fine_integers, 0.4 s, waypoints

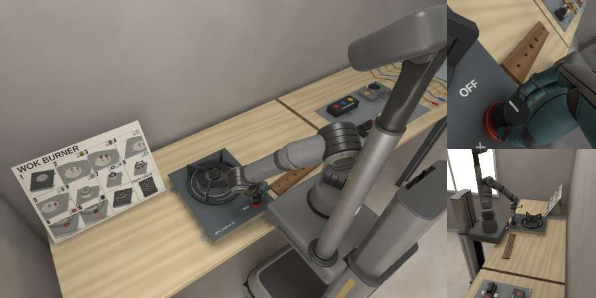R 222 190 77, -1 1 -100, 8 -100 -1, 31, tips 13 16 104, 20 60 105, 5 59 105. Base. Camera -227 626 938, 59 -39 -71, -55 -83 -1
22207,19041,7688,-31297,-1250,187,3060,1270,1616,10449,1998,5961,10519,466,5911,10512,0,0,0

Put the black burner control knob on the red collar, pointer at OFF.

22221,19120,7836,-31276,-1256,180,3388,1265,1488,10448,1994,6085,10527,458,6024,10510,-2,9,0
